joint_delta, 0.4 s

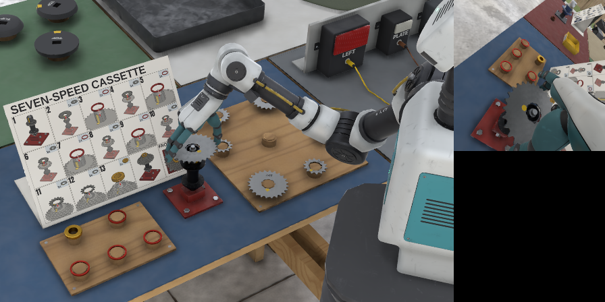R joints 24 27 100 53 -95 -36, 497 -294 153, -3 -2 -100, 65 76 -4, 96, tips 16 -1 124, 26 138 103, 4 126 121, -10 41 66, -21 39 60. Torso joints 430. Base. Camera 120 1005 1296, 18 -74 -65, -97 -26 3

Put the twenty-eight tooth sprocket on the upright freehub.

R496500504500501501500t499503501i500500500m500493503r500500500l500500500 B500500500
